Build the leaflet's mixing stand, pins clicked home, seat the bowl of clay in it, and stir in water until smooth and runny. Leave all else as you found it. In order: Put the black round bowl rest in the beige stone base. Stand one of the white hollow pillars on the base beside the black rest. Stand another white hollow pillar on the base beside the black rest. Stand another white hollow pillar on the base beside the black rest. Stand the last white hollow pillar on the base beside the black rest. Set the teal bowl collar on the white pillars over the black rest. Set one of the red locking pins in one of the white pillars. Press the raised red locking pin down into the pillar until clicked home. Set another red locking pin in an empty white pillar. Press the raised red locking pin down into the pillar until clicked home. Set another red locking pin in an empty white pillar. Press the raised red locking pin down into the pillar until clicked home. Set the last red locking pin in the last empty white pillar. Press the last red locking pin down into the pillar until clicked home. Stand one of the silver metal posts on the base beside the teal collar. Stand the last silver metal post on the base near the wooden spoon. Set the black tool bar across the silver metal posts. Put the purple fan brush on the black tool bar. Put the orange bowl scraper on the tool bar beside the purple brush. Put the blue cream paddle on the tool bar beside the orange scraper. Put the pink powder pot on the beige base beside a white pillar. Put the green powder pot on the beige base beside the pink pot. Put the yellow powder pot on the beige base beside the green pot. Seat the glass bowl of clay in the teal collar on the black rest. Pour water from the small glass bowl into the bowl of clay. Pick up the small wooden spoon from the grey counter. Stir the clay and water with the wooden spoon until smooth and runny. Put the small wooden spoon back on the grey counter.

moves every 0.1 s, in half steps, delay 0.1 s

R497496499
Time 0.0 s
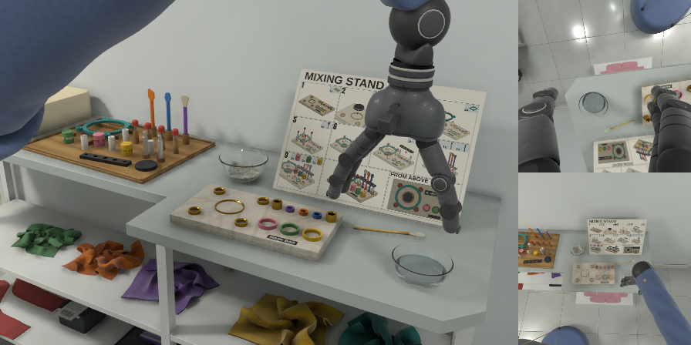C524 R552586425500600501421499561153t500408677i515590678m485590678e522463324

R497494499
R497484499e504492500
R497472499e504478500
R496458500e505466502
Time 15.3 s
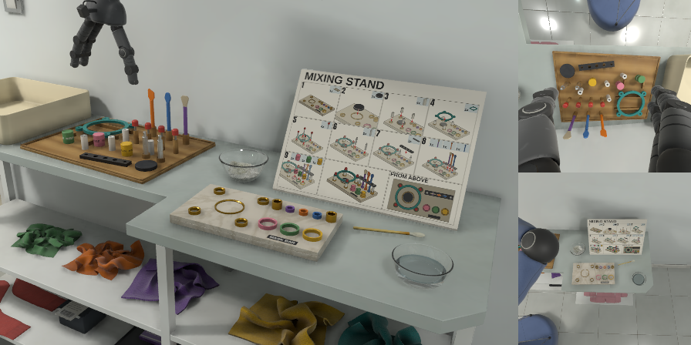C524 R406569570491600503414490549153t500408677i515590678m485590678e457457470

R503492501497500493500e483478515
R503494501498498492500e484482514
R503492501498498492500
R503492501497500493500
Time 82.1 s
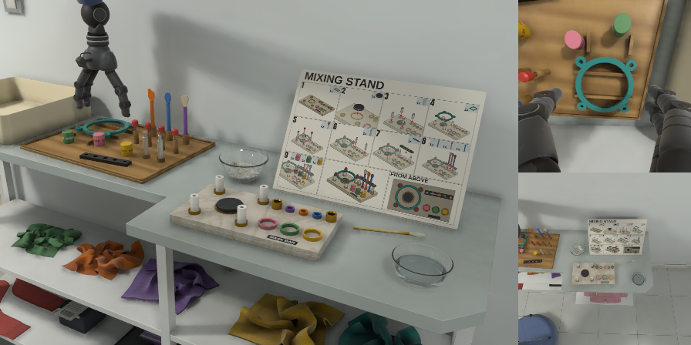C524 R387609618500600500412500548146t500415676i515583678m485584678e424485522

hold
hold
R499500498
hold
hold
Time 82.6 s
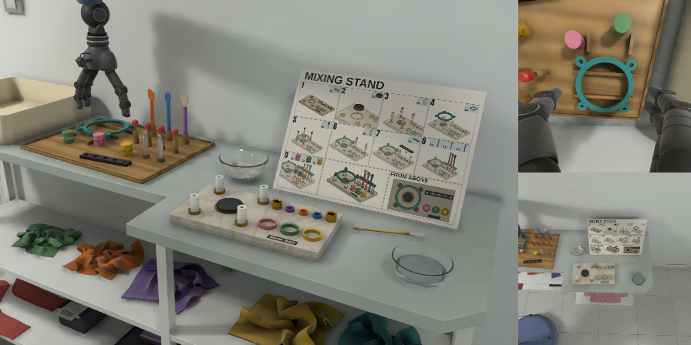C524 R388609618500600500412500548146t500415676i515583678m485584678e424485522

hold
R500510500
R500526500
R500542500
R497548499e493532510
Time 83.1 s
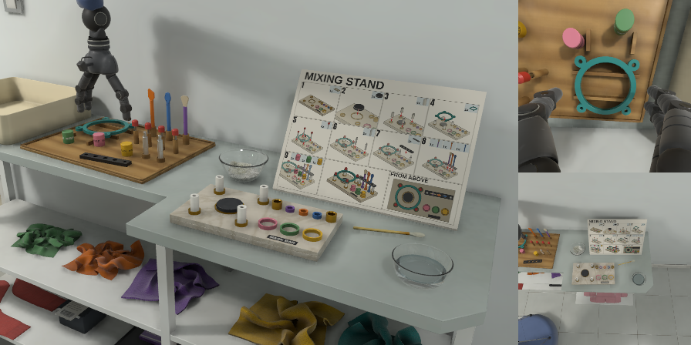C524 R388614618500600500412500548146t500415676i515583678m485584678e424489523

R496546497e496528506
R497538499
R497524499
hold
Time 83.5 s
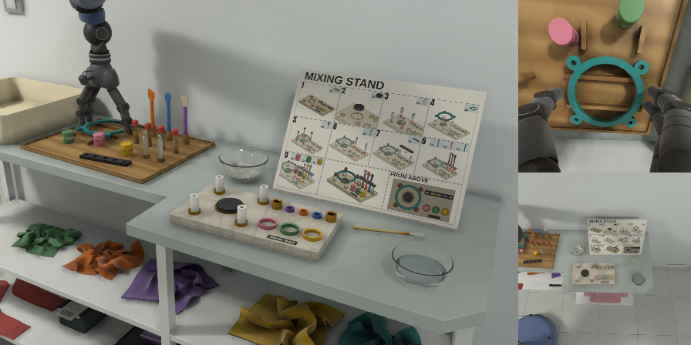C524 R388622618500600499412500548146t500415676i515583678m485584678e423494524

hold
hold
Rt500509500i500491500m500491500
Rt500512500i500488500m500488500
Rt500511500i500488500m500488500
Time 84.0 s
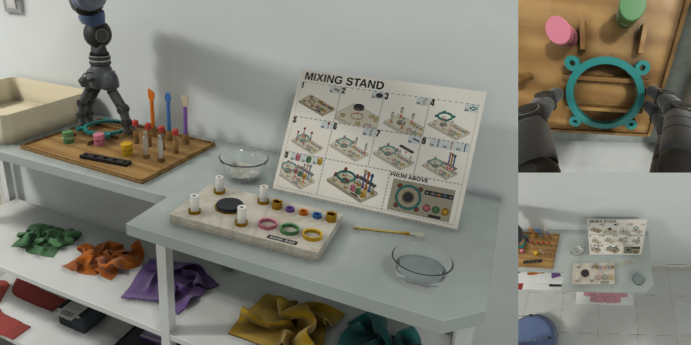C524 R388622618500600500412500548131t500422677i515576678m485576678e423494524

Rt500503500i500501500m500494500
Rt500501502i500497501m500497501
Rt500508503i500492502m500493502
Rt500514503i500487502m500489502
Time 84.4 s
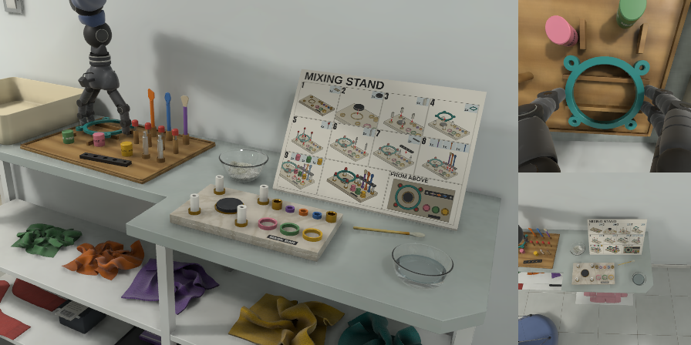C524 R388622618500600500412500548130t500422677i515574678m485574678e423493524

Rt500514503i500489502
R499488498t500517502i500487501m500487501
R499470498
R500446500i500487501
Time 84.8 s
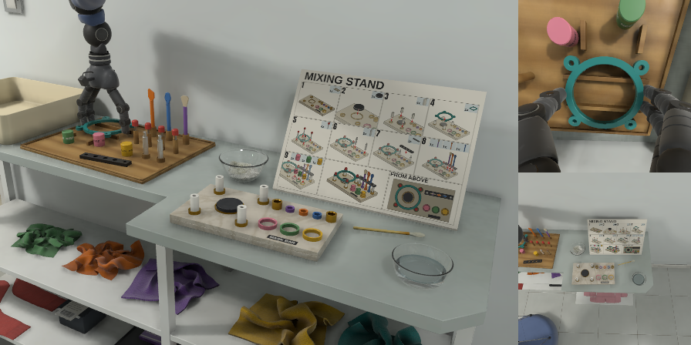C524 R388620618500600500412500548128t500423677i515573678m485573678e424492524

R497424499
R504410485e513446481
R520404462e532434461
R541420432e557444438
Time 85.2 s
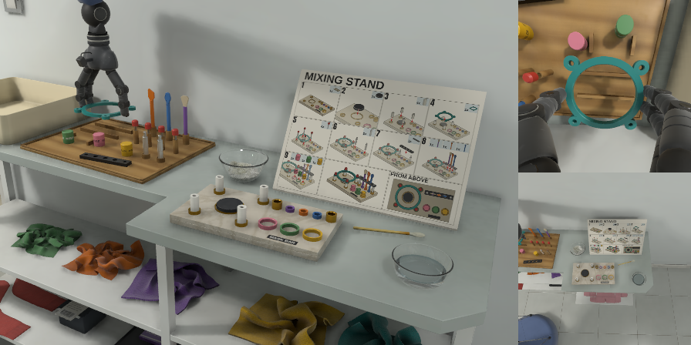C524 R390603615500600500412500548128t500423677i515573678m485573678e427480518

R557454405500498500500e577466420
R567484389e584482410
R572492385e583486404
R569490384498498501500e577486400
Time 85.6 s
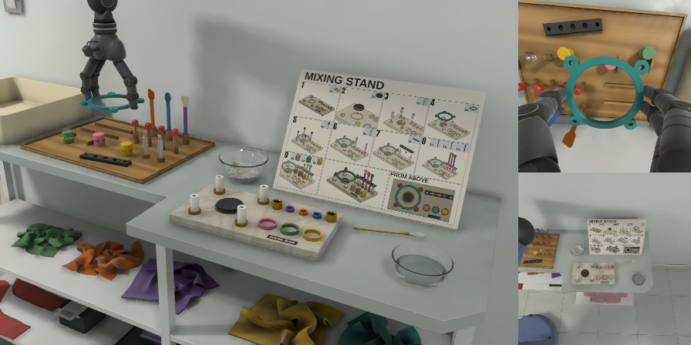C524 R401597597501600501412500547128t500423677i515573678m485573678e440475505

R567490385e572488398
R567492385e566492396
R571492387e561492394
R574496388498498501500e557496390
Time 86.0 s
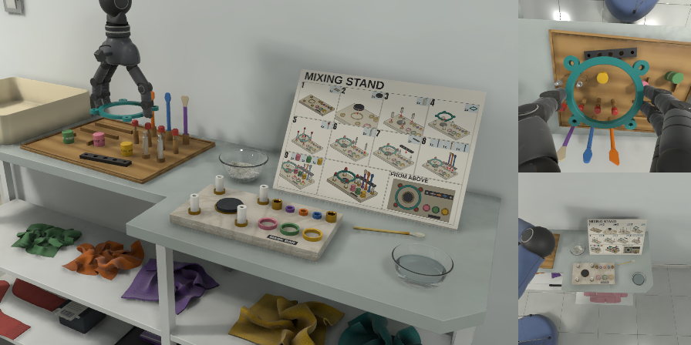C524 R418595570500600501411500547128t500423677i515573678m485573678e459470476

R573496391e549494391
R575500392498498501500
R580500397497498499500
R584504397e534504389
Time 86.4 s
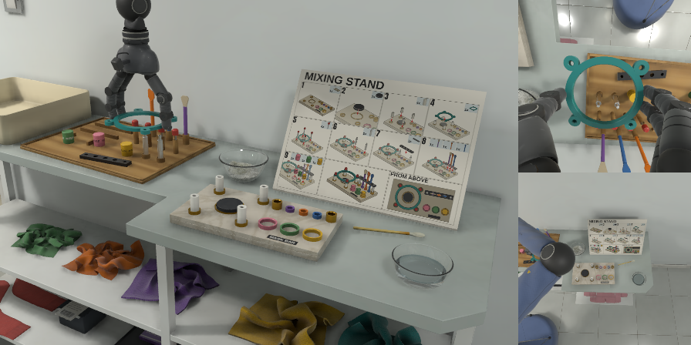C524 R434596547500600501411500545128t500423677i515573678m485573678e469470452

R586506400497498499500e530506389
R587508402498498501500e525508389
R590512405e520510391
R592514408e514514398
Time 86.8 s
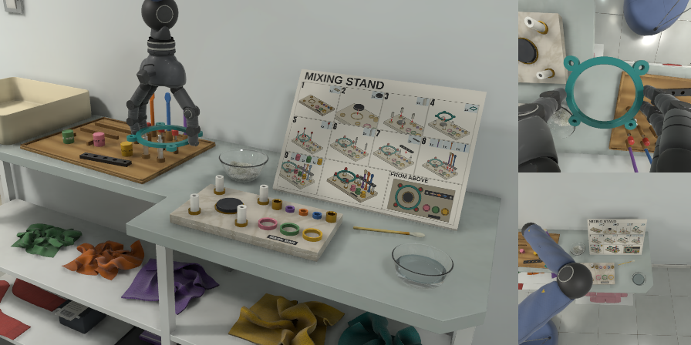C524 R453598527499600501410499544128t500423677i515573678m485573678e474470428

R595516409499498498500e512518402
R594514412e508518408
R594516412499498498500e504516410
R590516414e501518418
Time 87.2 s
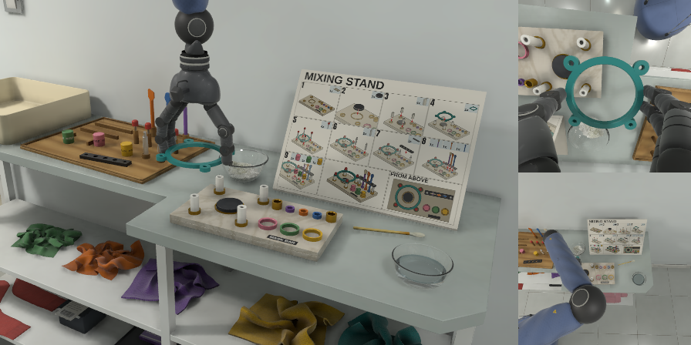C524 R471601510499600501410499543128t500423677i515573678m485573678e475473412

R584514421499498498500e499518428
R566514438
R541516461
R518514481
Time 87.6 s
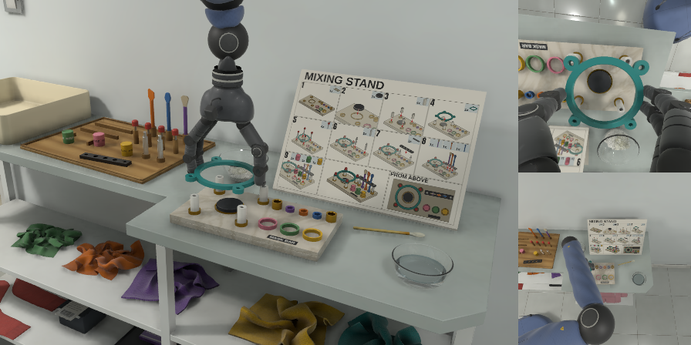C524 R487605495499600501409499542128t500423677i515573678m485573678e475476397

R505504496
R498498501
hold
hold
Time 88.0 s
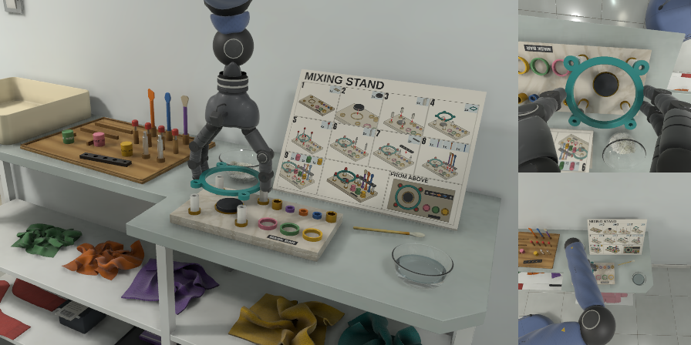C524 R489607494500600500409500542128t500423677i515573678m485573678e475477395

R497496499t500516502m500486502
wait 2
R496494502
hold
R496496500
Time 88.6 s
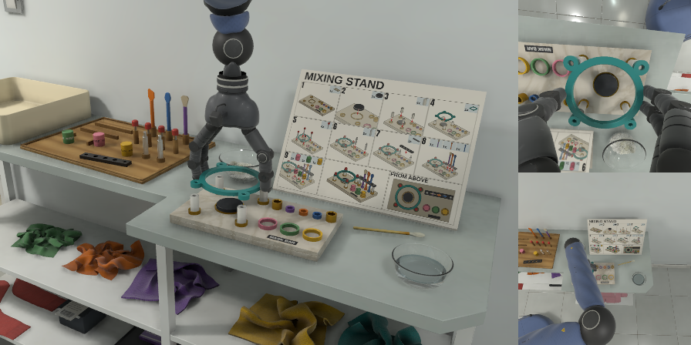C524 R489607494500600500409500542128t500423677i515573678m485573678e475477395

hold
R496498500
R493502499499500498500
R490506498500500496500
R491508500500500496500
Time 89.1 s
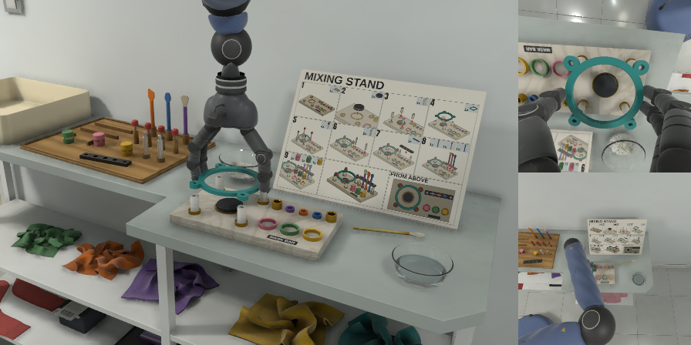C524 R488607493501600500409501542128t500423677i515573678m485573678e475477395

R496508500
R496508500
R497508499
R497510499
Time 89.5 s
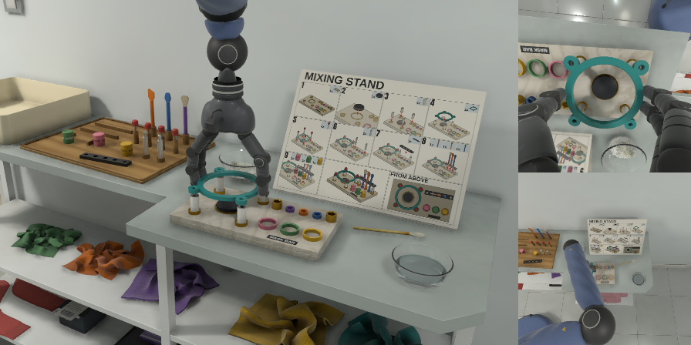C524 R488610493502600500409502542128t500423677i515573678m485573678e475479395

R498510501
hold
R496498502
hold
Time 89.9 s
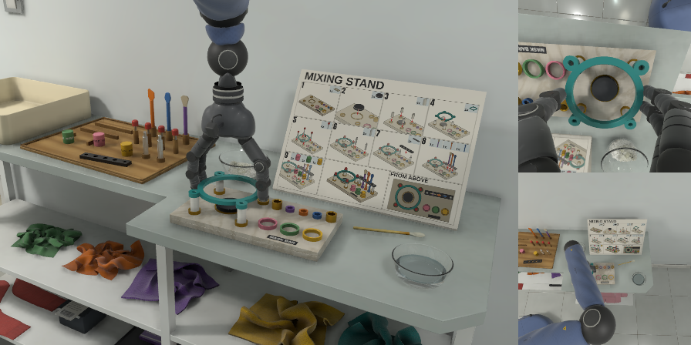C524 R488612493502600500409502542128t500423677i515573678m485573678e476480396

hold
R497498499t500512502i500491502m500490502
Rt500504501i500497501m500497501
Rt500499500i500501500m500501500
Rt500498500i500502500m500502500
Rt500497500i500503500m500503500
Rt500496500i500504500m500504500
Rt500495500i500507500m500506500
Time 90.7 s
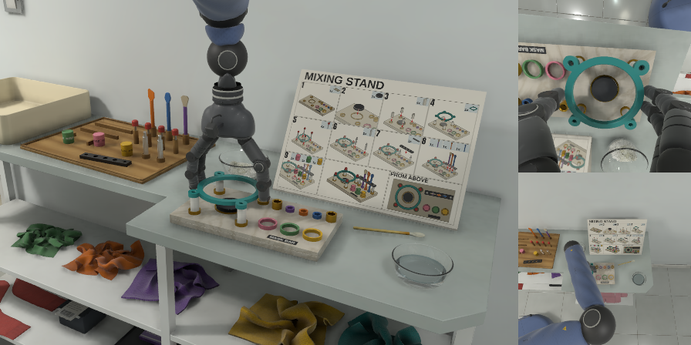C524 R488612493502600500409502542136t500419677i515577678m485577678e476480395

Rt500497500m500505500
Rt500499500
Rt500501500
R498494501
R498478501e497486499
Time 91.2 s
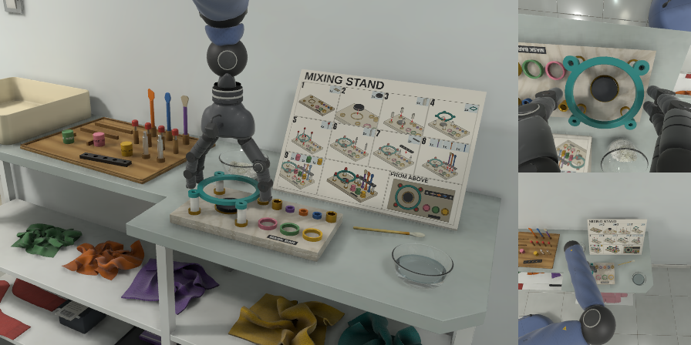C524 R488612493502600500409502542144t500416677i515582678m485582678e476480395

R498460501e496480495
R496452502
R496460500
R496474500
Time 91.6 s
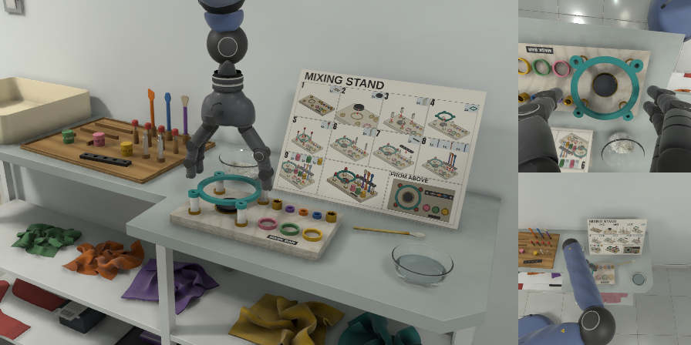C524 R488605493502600500409502542144t500416677i515582678m485582678e475476394

R497490499
hold
hold
R489494518t500504500i500496500m500496500
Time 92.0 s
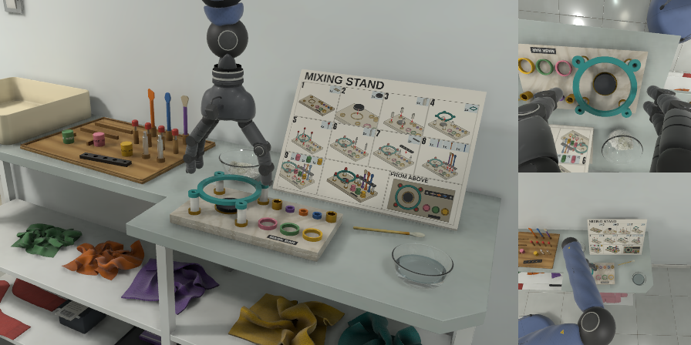C524 R488603493502600500409502542144t500416677i515582678m485582678e474475394

R478490539t500512500i500488500m500488500
R467486566500502500500i500488500m500488500e505492562
R457482587501502502500t500509500i500488500m500488500e503492582
R450478605501502502500t500505500i500488500m500488500e501490597
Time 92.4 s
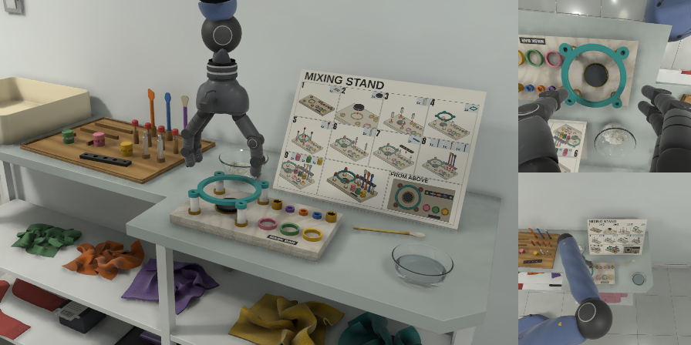C524 R482601506502600500410501543119t500428677i515570678m485570678e475473406

R446478611501502502500t500504500i500488500m500488500e498494600
R445480614502504504500t500505500i500488500m500488500e495496602
R444484612t500507499i500488500m500488500e491500604
R444486612502502504500t500509500i500488500m500488500e488504603
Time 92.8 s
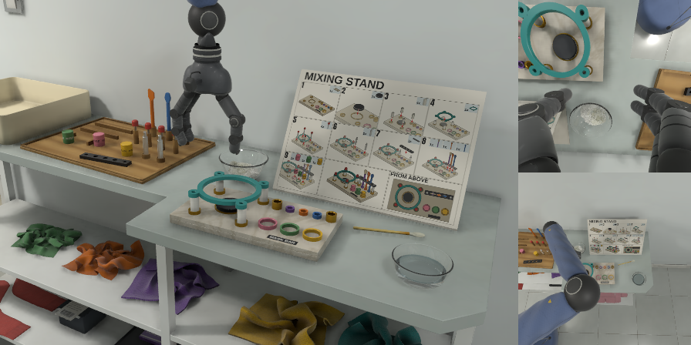C524 R471598529500600500410500544099t500434677i515556678m485555678e474471428

R443488615502502504500t500509500i500488500m500488500e485508604
R443494615503504501500t500509500i500488500m500488500e481512606
R443498615503504501500t500509500i500488500m500488500e477514606
R445500614t500509500i500488500m500488500e472516606
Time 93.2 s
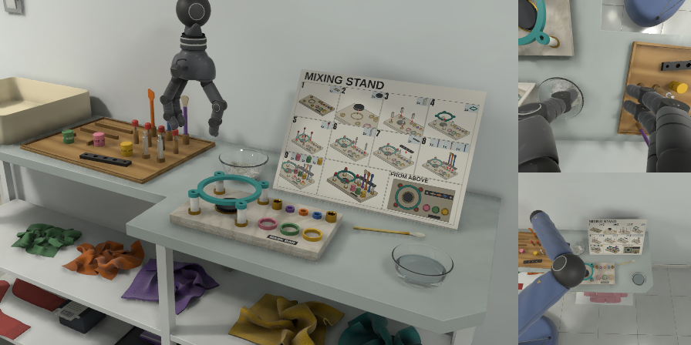C524 R460597553498600501411498546074t500445677i515541678m485541678e470472450

R445500614502502504500t500511500i500488500m500488500e469520603
R447502604502502504500t500512500i500488500m500488500e467520595
R456504589503502501500t500512500i500488500m500488500e469520581
R469510561503502501500t500512500i500495500m500495500e479520554
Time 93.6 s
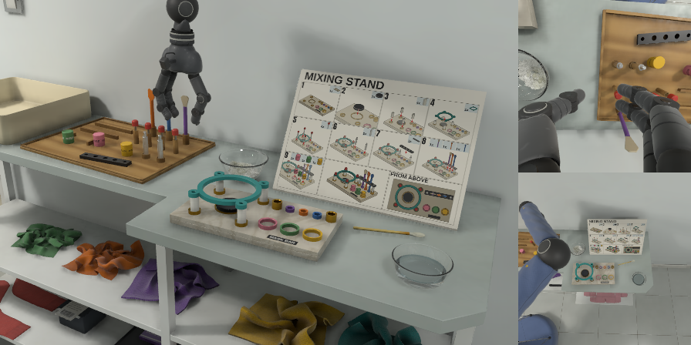C524 R451598573496600501412496548050t500457677i515529678m485529678e464474467

R480516533t500512500i500495500m500495500
R492512511t500513500i500497500m500497500
R496502502t500502500i500498500m500499500
Rt500504499i500495499m500495499
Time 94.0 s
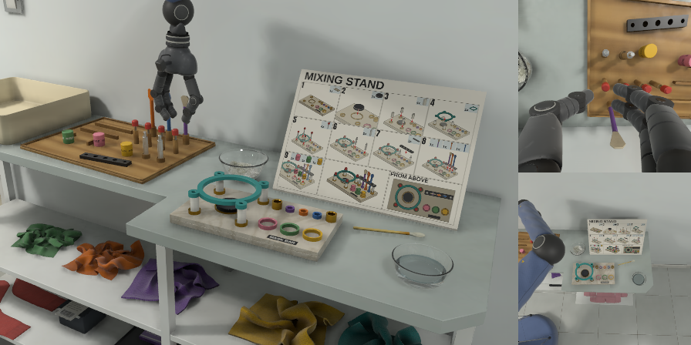C524 R448601579495600502413495548028t500472677i515523678m485523678e461477475

Rt500504500i500499500m500499500
Rt500506499i500497499m500497499
R497500499t500510497i500494498m500494498
R496508495t500501500i500499500m500499500
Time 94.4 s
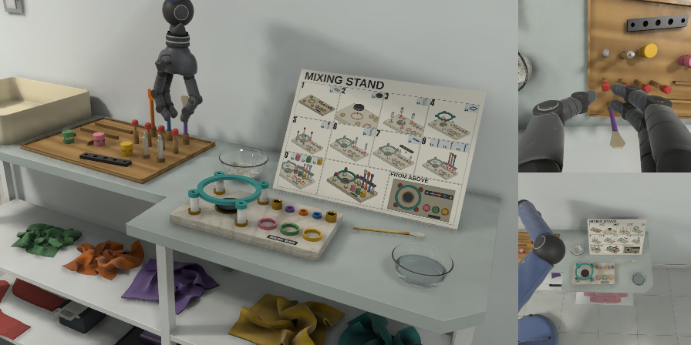C524 R448601579495600502412495548020t500477676i515519677m485519677e461477475

R496520491t500500501i500502501m500502501
R495528494
R496532497
R496532500
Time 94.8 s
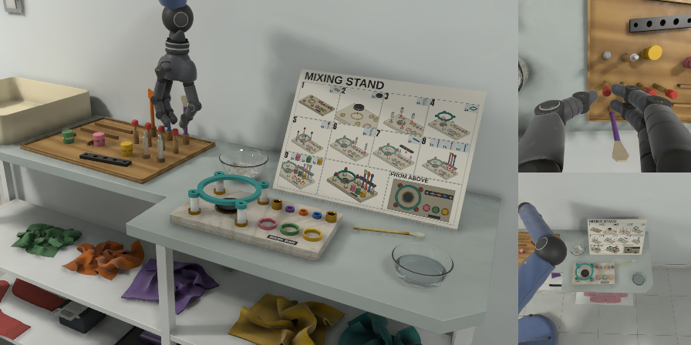C524 R448606578495600502412495548021t500477677i515521678m485521678e462481475

R496528500m500501500
R496514500
R496504500
hold
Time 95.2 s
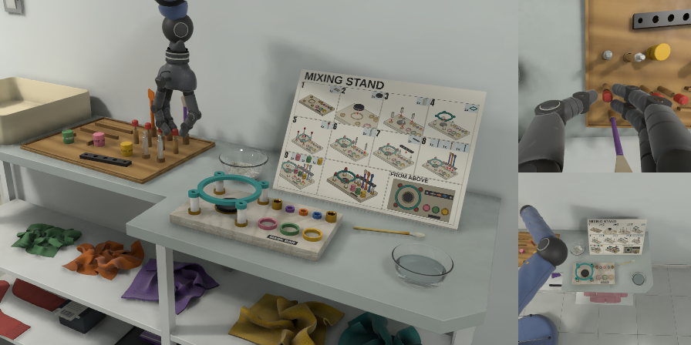C524 R447611578495600502413495548022t500477677i515521678m485521678e462484475

hold
Rt500504500i500496500m500496500
Rt500505500i500495500m500495500
Rt500505500i500495500m500495500
Rt500505500i500495500m500495500
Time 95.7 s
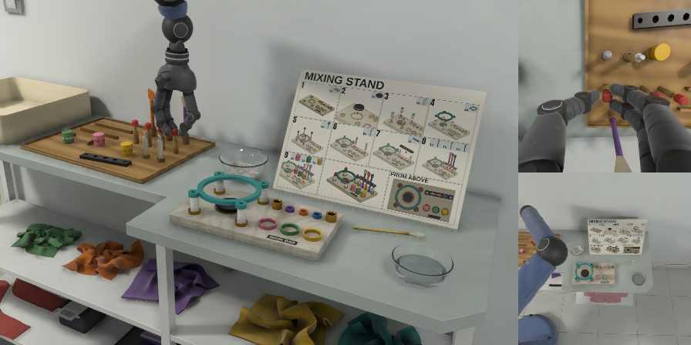C524 R447611578495600502412495548015t500481677i515518678m485518678e462484475

Rt500505500i500495500m500495500
Rt500505500i500495500m500495500
Rt500499500i500495500m500500499
Rt500502499i500499499m500498499
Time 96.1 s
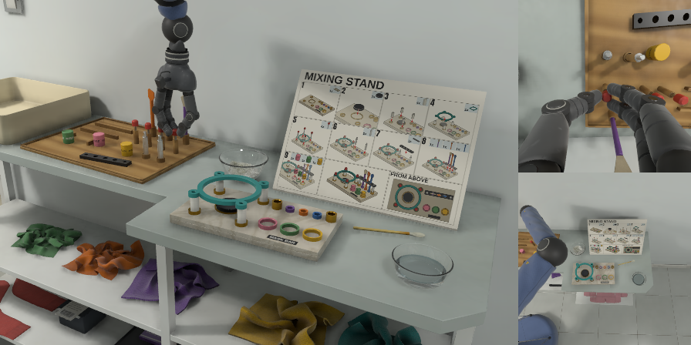C524 R447611578495600502412495548007t500484677i515513679m485515679e462484475

Rt500506497i500497498m500495498
Rt500511496i500495498m500492498
R498494501i500494498
R497476499t500508497
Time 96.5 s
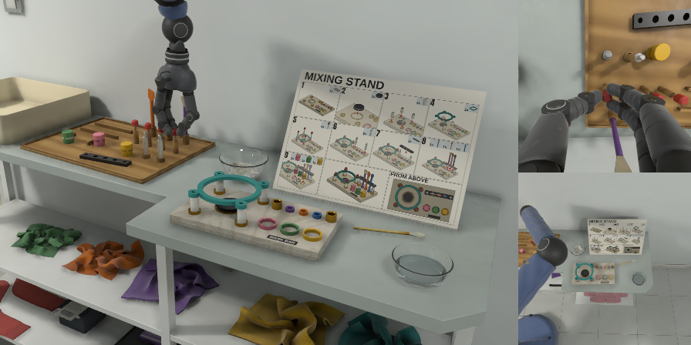C524 R447611578495600502413495548005t500486676i515512678m485514678e462484475

R497456499m500493497
R497436499e496464495
R502426495e497456488
R515434466e509462463
